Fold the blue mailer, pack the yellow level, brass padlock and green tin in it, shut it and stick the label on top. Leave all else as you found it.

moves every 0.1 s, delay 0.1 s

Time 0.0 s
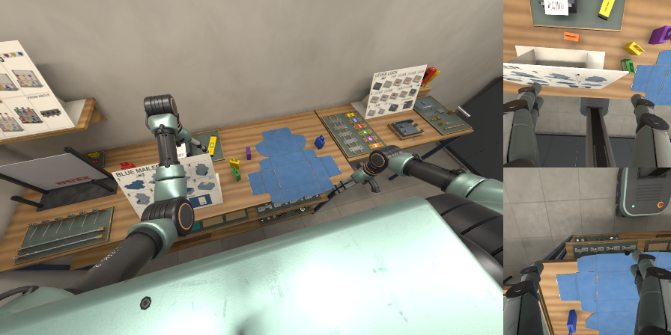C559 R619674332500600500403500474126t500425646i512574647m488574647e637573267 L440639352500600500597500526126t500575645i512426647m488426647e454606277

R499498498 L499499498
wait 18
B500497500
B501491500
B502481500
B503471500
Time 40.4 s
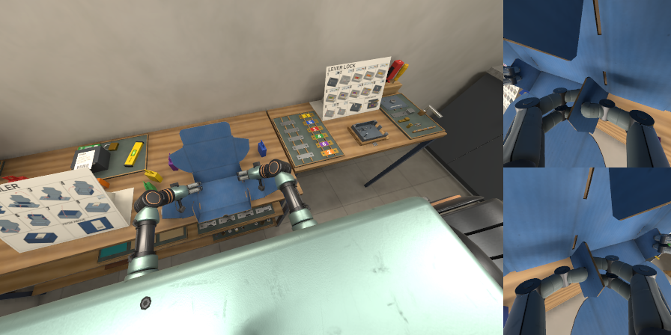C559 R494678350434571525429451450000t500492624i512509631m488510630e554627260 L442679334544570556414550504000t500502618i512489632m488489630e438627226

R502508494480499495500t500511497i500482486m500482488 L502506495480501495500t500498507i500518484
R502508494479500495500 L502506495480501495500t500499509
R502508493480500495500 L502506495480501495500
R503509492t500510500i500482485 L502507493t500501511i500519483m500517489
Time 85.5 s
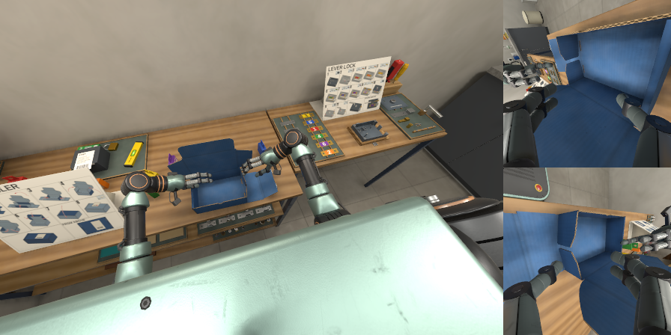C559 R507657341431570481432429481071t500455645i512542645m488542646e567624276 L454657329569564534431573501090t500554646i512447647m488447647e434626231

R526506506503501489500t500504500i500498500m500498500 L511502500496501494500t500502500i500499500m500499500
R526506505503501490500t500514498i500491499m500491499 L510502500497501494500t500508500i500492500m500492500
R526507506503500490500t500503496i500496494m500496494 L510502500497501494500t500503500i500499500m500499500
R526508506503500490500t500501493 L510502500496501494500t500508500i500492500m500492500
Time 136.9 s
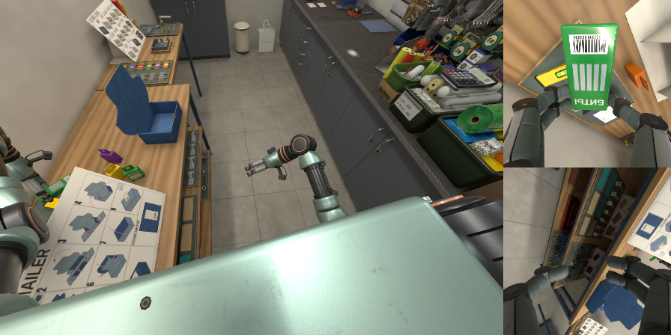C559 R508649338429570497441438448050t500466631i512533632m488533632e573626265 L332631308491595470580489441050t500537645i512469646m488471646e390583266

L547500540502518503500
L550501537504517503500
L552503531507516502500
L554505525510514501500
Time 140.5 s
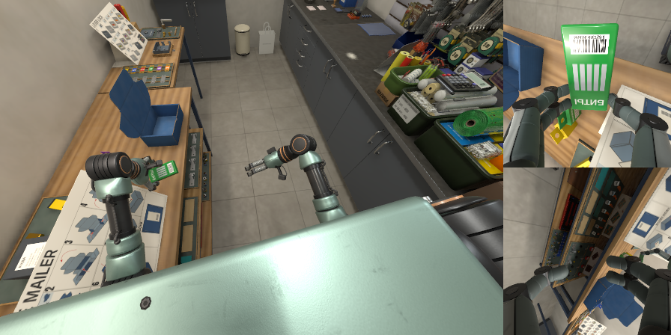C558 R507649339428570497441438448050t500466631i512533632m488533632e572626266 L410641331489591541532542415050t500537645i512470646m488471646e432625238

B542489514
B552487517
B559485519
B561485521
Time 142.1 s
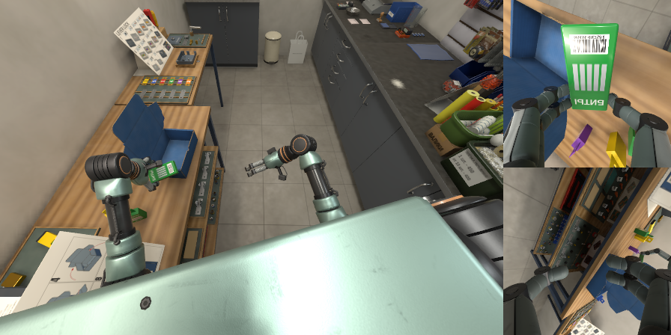C559 R507649338428570497441438448050t500466631i512533632m488533632e572626266 L410641330489591541532542415050t500537645i512470646m488471646e431625238

hold
hold
hold
hold
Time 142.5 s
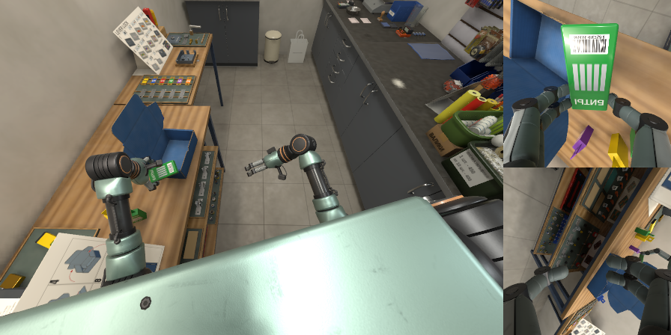C559 R507649338428570497441438448050t500466631i512533632m488533632e572626265 L410642330489591541532542415050t500537645i512470646m488471646e432624237

hold
L497498515495505502500
L494497531490510504500
L491498545486513505500
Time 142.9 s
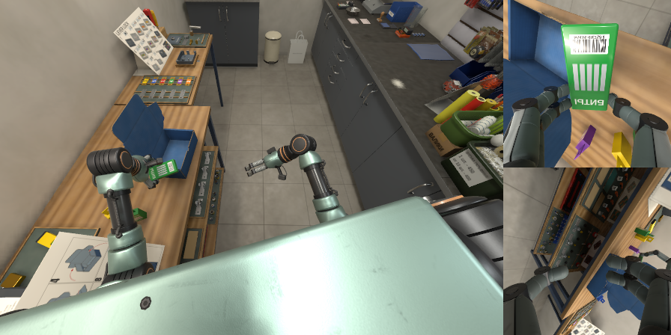C559 R507649338429570497441438448050t500466631i512533632m488533632e572626266 L409641335489592537527539412050t500537645i512470646m488471646e432624241

L490502548484514506500
L490503546485514507500
L492504542486514508500
L494506532489512507500
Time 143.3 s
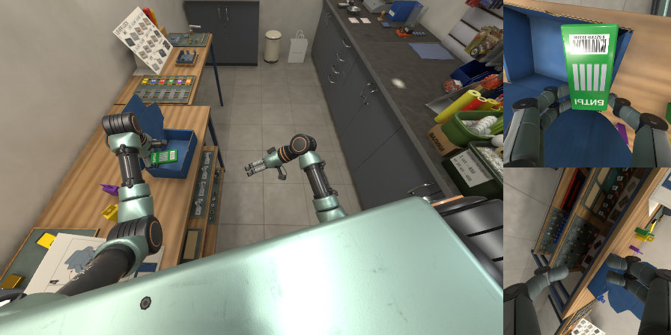C559 R507649338429570497441438448050t500466631i512533632m488533632e572626265 L405643353486597518506519402050t500537645i512470646m488471646e433613267

L495508525490510506500
L497507513494506504500
hold
hold
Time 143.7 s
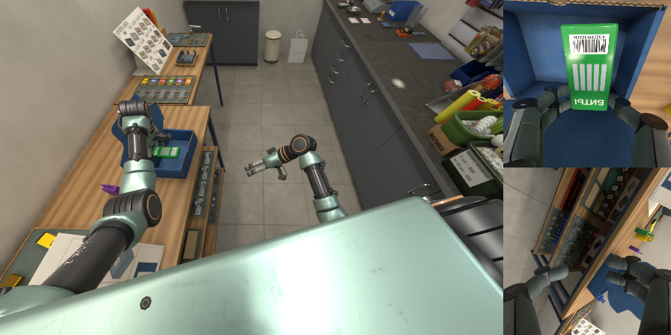C559 R507649338428570497441438448050t500466631i512533632m488533632e572626265 L403646362480598508493506400050t500537645i512470646m488471646e434601281

hold
L501513499
L501527500
L500534500
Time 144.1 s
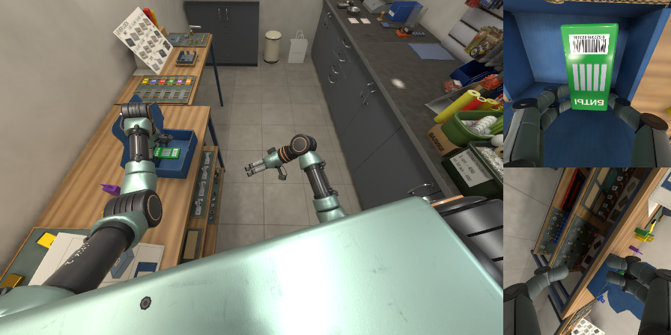C559 R507649338428570497441438448050t500466631i512533632m488533632e572626265 L403650362480598508493507400050t500537645i512470646m488471646e434601281

L500533500501500501500
L500531499
L501525498
L500518499
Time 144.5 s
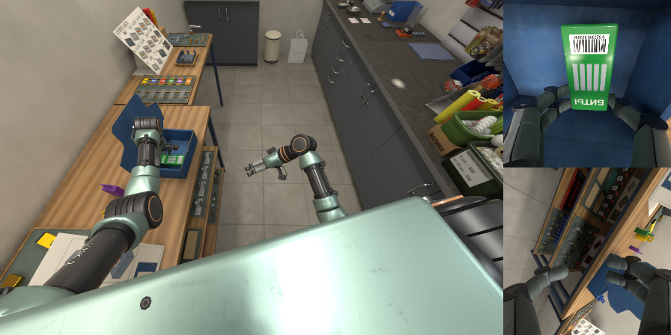C559 R507649338428570497441438448050t500466631i512533632m488533632e572626265 L403664363479597508493507400050t500537645i512470646m488471646e435602280

L500512499
L500505499
Lt500484497i500512497m500512497
Lt500495499i500504499m500504499
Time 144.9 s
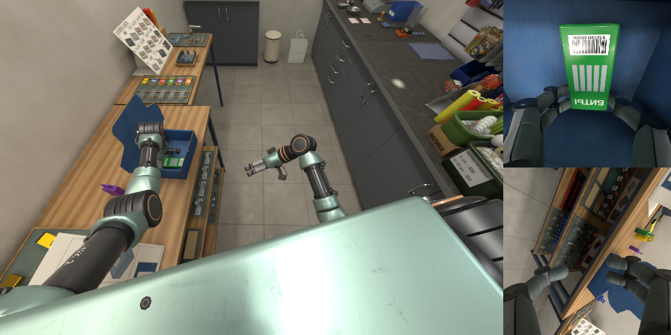C559 R507649338428570497441438448050t500466631i512533632m488533632e572626265 L403669363479597509493507401050t500537645i512470646m488471646e434601281

L500498498t500501500i500499500m500499500
L500497499t500502500i500498500m500498500
L500497499t500503500i500497500m500497500
Lt500504500i500496500m500496500
Lt500506500i500492500m500491500
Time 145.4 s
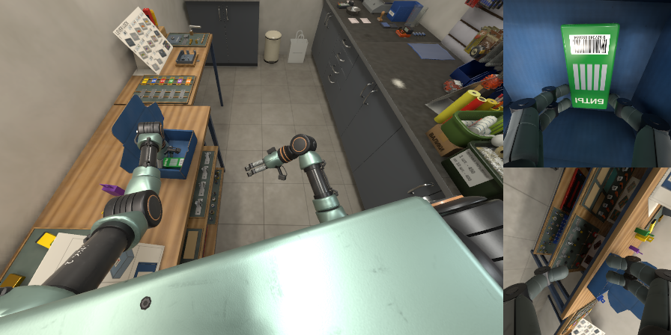C559 R507649338428570497441438448050t500466631i512533632m488533632e572626265 L403669363479597509493508401056t500540645i512467646m488468646e434601281

hold
Lt500504500
L501497498
L501489498t500502500
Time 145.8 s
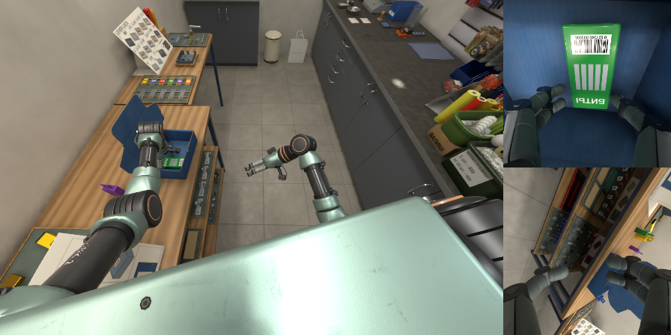C559 R507649338428570497441438448050t500466631i512533632m488533632e572626265 L403669363479597509493507401068t500545645i512460646m488460646e434601281

L500480498
L500470499
L500464499t500498500
L501460499t500496500
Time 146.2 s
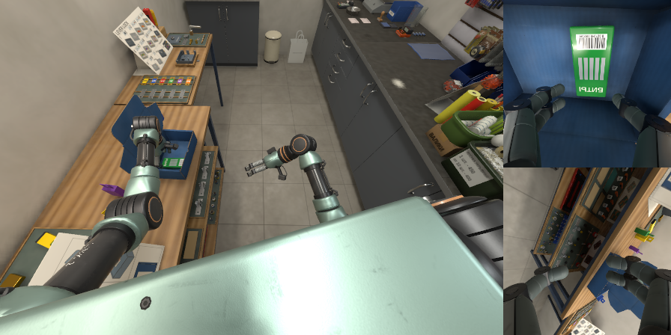C559 R507649338428570497441438448050t500466631i512533632m488533632e572626265 L403660363479597509493508401070t500546645i512460646m488460646e435602280

L500459498
L500463492504500499500
L501467484508501499500
L500467474511501500500
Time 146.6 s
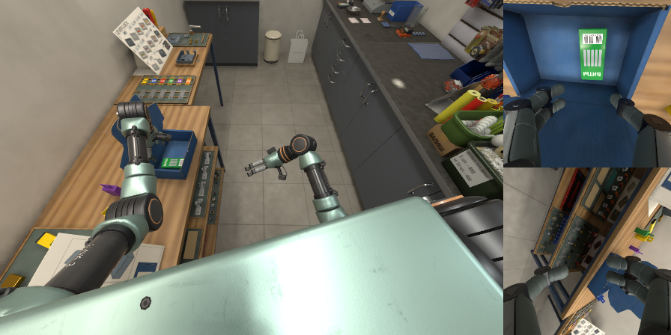C559 R507649338428570497441438448050t500466631i512533632m488533632e572626265 L403644361480597513493512401066t500543645i512459646m488460646e434603279

L498462468512501502500
L496460462512500505500
L494459458511497507500
L488462455510493509500
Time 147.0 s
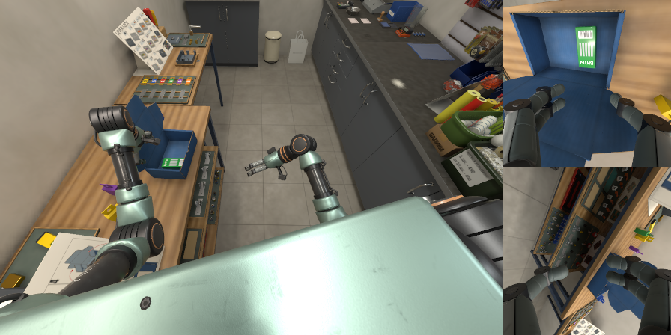C559 R507649338428570497441438448050t500466631i512533632m488533632e572626265 L402628348476592530491528405066t500543645i512459646m488460646e434614266

L481465454508489512500
L469474460503484513500
L457484470498478514500
L446495481494474513500
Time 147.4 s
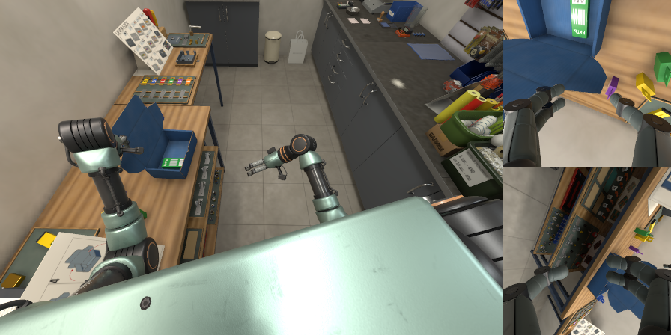C559 R507649338428570497441438448050t500466631i512533632m488533632e572626266 L392615331455584531503536407066t500543645i512459646m488460646e431619255

L442504492490473511500
L440508497487474510500
L440509496485474509500
L443509491485476507500
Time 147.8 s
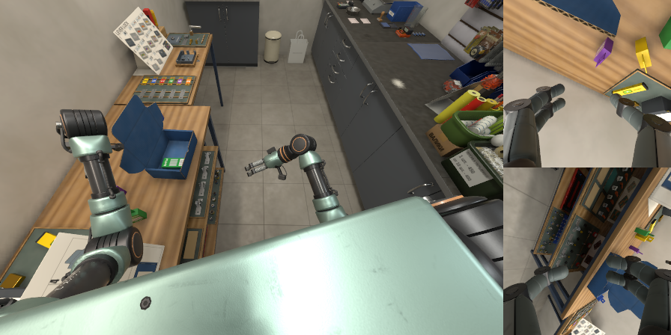C559 R507649338428570497441438448050t500466631i512533632m488533632e572626265 L367617326437577497534524409066t500543645i512459646m488460646e422614260

L446508486486477505500
L448508479487478502500
L451508471489479500500
L453509462491479497500
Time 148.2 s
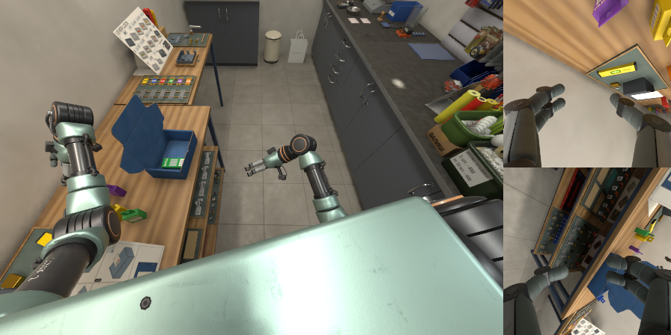C559 R507649338428570497441438448050t500466631i512533632m488533632e572626265 L344621318440570461562509422066t500543645i512459646m488460646e412602270

L460510456494479495500
L465512451497480494500
L470515448501481493500
L473517447504482492500
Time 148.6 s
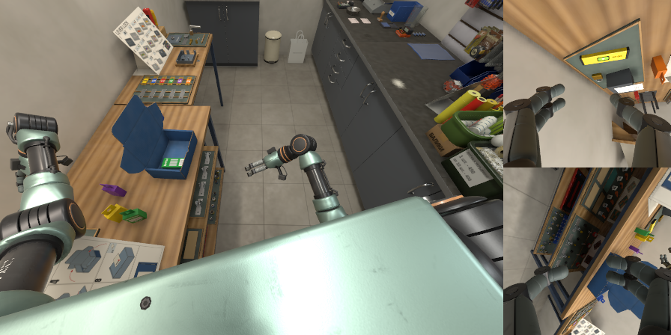C559 R507649338428570497441438448050t500466631i512533632m488533632e572626265 L328626299461570440583498444066t500543645i512459646m488460646e399590270

L476518447507483492500
L477519447510484493500
L477521445513486495500
L477521447516488497500
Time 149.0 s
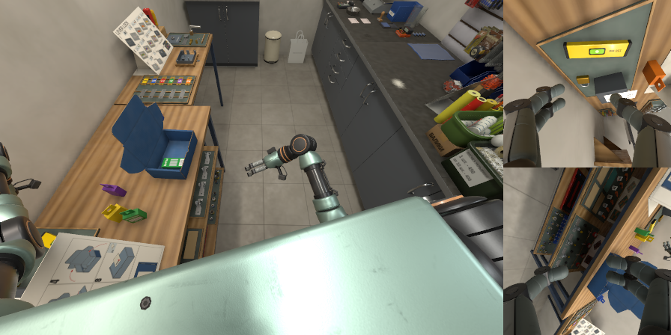C559 R508649338428570497441438448050t500466631i512533632m488533632e573626265 L318635277484580442594493465066t500543645i512459646m488460646e387585258

L477520448518491498500
L478519451519493500500
L481517456518496501500
L485516461518497502500
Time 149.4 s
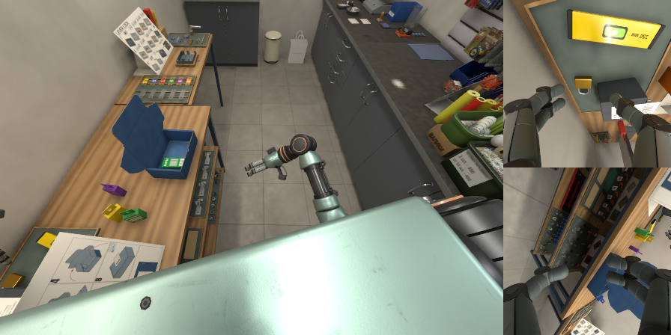C559 R508649338428570497441438448050t500466631i512533632m488533632e573626266 L308645256491592461597499476066t500543645i512459646m488460646e378584235

L490513470515497502500
L495508480511498501500
L499503491506499500500
L501500497
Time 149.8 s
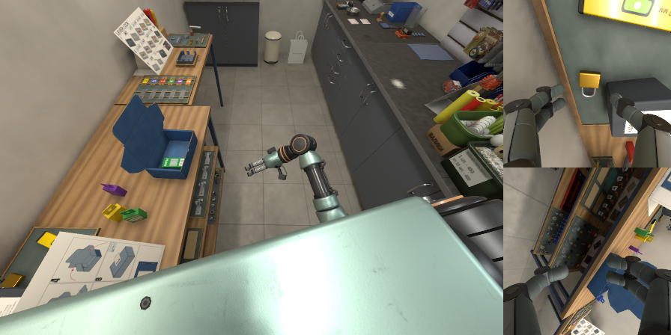C559 R508649338428570497441438448050t500466631i512533632m488533632e573626266 L304650246490597479598506480066t500543645i512459646m488460646e374577215

hold
hold
hold
hold
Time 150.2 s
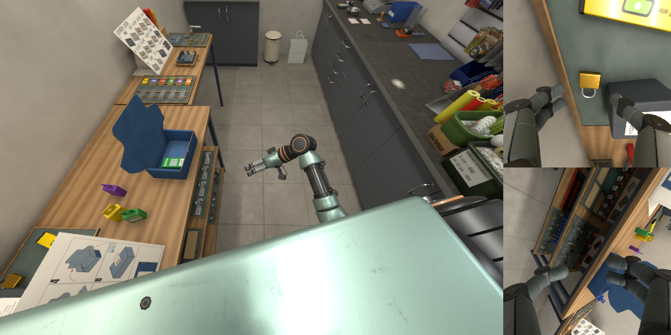C559 R508649338429570497441438448050t500466631i512533632m488533632e573626266 L304650245490597479598505480066t500543645i512459646m488460646e374576213

hold
L503499499
hold
hold
